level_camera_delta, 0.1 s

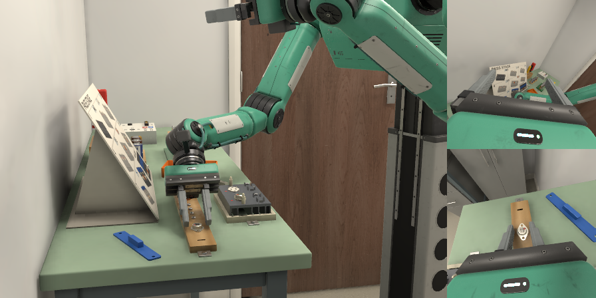R -56 355 1005, 14 63 -76, -98 1 -18, 34. L 22 -44 967, -73 7 68, 66 -18 72, 110. Base. Camera 388, 0 21 98, 100 1 0

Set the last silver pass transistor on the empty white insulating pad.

R499500501500500500482 L500500500500500500500 B500500500
